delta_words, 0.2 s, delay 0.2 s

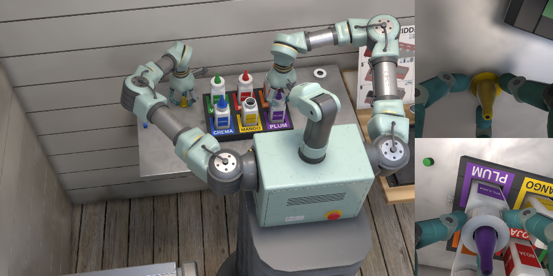R 215 1344 1125, 1 100 0, -99 0 16, 41, tips 0 -27 146, 26 15 146, -24 15 146. L -118 1470 1224, 0 100 0, 82 0 -58, 34, tips 0 26 147, 21 -12 146, -22 -13 147. Base. Camera 1497, -2 81 58, 100 2 0

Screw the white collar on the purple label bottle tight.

R right 0 ccw 29 open 7t500495501i503502501m497502500 L right 0 open 1t500500500i500500500m500500500 B500500500
